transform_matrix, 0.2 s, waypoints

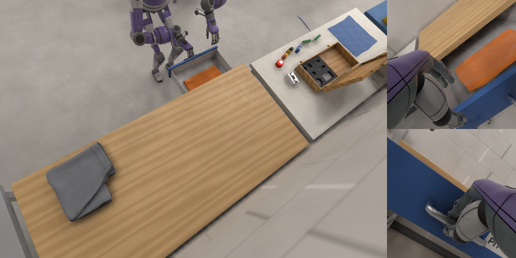R 437 9 727, 64 0 -77, 77 0 64, 0, tips 15 39 123, 21 49 124, 5 47 123, -13 49 121. L 451 146 856, 17 -1 -99, -98 9 -17, 58, tips 15 -10 124, 21 -83 126, 4 -83 125, -12 -84 121. Base. Camera 1161 -626 1868, -20 27 -94, 55 82 12
right matrix: -0.002 0.768 0.641 0.437 1.000 0.002 0.000 0.009 -0.001 0.641 -0.768 0.727; gripper: 0.000; thumb: 0.015 0.039 0.123; index: 0.021 0.049 0.124; middle: 0.005 0.047 0.123; ring: -0.013 0.049 0.121
left matrix: -0.090 -0.981 0.171 0.451 -0.996 0.089 -0.014 0.146 -0.001 -0.171 -0.985 0.856; gripper: 0.058; thumb: 0.015 -0.010 0.124; index: 0.021 -0.083 0.126; middle: 0.004 -0.083 0.125; ring: -0.012 -0.084 0.121
base: 0.000 0.000 0.000

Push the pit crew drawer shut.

right matrix: 0.000 0.768 0.641 0.459 1.000 -0.001 0.001 0.010 0.001 0.641 -0.768 0.731; thumb: 0.019 0.067 0.110; index: 0.019 0.033 0.116; middle: 0.005 0.044 0.121; ring: -0.012 0.046 0.119
left index: 0.021 -0.084 0.126; ring: -0.012 -0.085 0.121
